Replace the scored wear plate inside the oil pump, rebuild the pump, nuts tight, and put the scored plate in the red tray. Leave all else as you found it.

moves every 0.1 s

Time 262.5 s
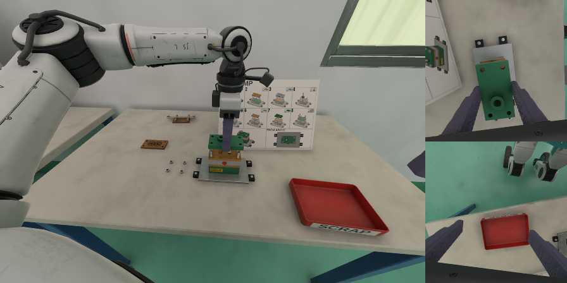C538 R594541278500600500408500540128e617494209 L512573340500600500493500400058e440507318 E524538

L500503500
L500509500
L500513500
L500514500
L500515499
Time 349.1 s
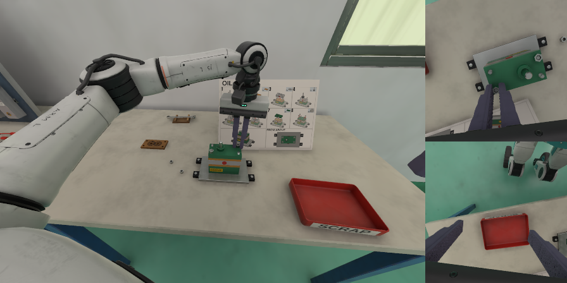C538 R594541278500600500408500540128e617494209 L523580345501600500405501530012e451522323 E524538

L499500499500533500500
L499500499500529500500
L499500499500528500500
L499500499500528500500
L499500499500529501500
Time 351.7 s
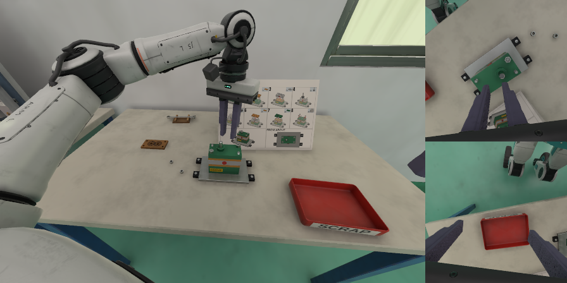C538 R594541278500600500408500540128e617494209 L511567343500600500410500543025e441517322 E524538

L461503495500451500500e460498495
L462508495499451500500
L463511496499451500500
L464515496499452500500
L465518496499452500500
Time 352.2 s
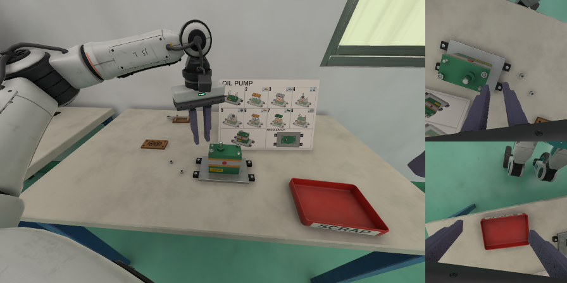C538 R594541278500600500408500540128e617494209 L490572341501600501412501452025e419519318 E524538

L468523496499451500500
L471526496499451501500e474508490
L475530497499451501500e477508490
L480532498500451500500e479511491
L485535498500452500500e485512494
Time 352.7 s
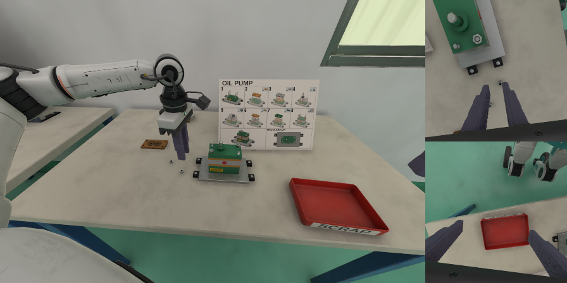C538 R594541278500600500408500540128e617494209 L475587339500600500488500401025e404524313 E524538

L489534499500455500500
L494530499500462500500
L497523500500470500500
L499513500500483500500
L500504500
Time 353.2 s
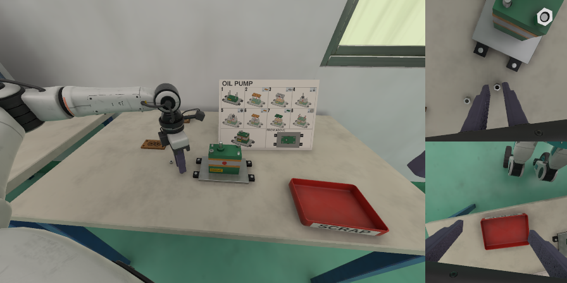C538 R594541278500600500408500540128e617494209 L472602338500600500549500413025e402529312 E524538

hold
hold
L500505499500501500500
L500510498
L500511498
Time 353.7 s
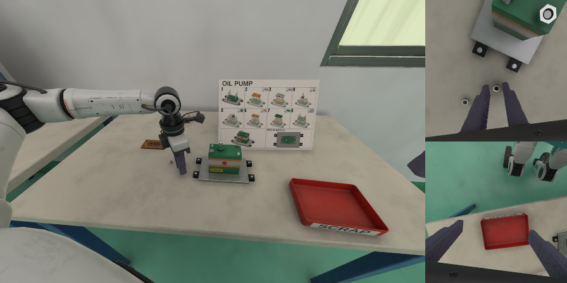C538 R594541278500600500408500540128e617494209 L472604338500600500549500413025e401530312 E524538

L500509500
L499505500
hold
L500500500
L500500500500501500475
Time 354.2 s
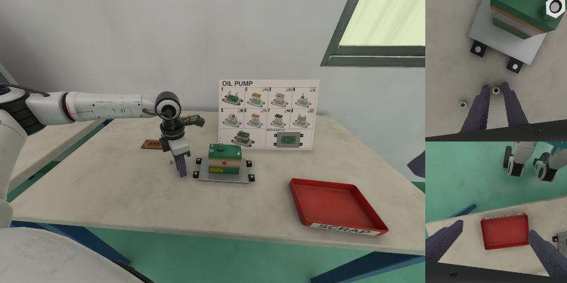C538 R594541278500600500408500540128e617494209 L471606338500600500549500413025e401531312 E524538

hold
hold
hold
hold
hold
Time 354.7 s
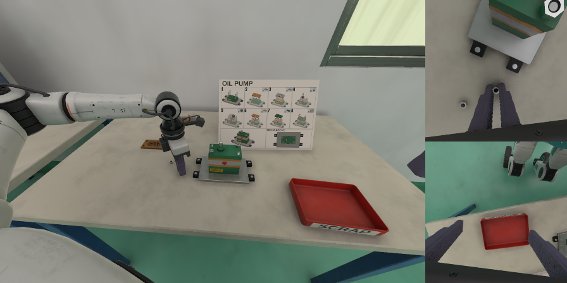C538 R594541278500600500408500540128e617494209 L471606338500600500548500412012e401531312 E524538

L500499500
L500492500
L500485500
L500483500
L500485500
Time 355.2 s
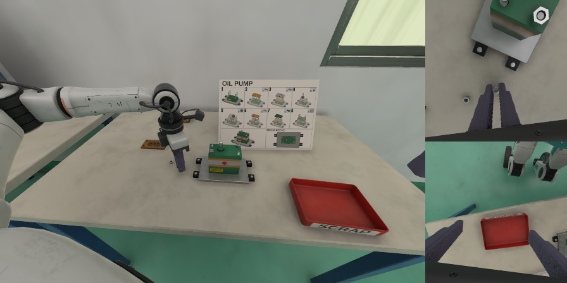C538 R594541278500600500408500540128e617494209 L472601338500600500548500412012e401530312 E524538

L500491500
hold
hold
hold
L502488500500486500500e500492499
L504476500500472500500e503488500
